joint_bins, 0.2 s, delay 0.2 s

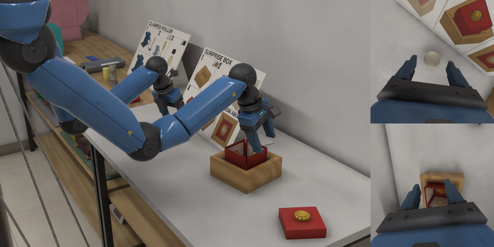R joints -15 34 82 0 -95 -107, 675 -57 148, 34 9 -94, -79 -52 -34, 61. L joints 14 7 112 -9 -98 -159, 513 355 86, 30 22 -93, 61 -79 1, 75. Torso joints 685. Base. Camera 138 -1230 763, 23 89 -40, 96 -27 -4

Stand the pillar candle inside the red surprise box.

143 123 130 127 132 98 174 128 128 129 128 128 128 203 128 128 128 128
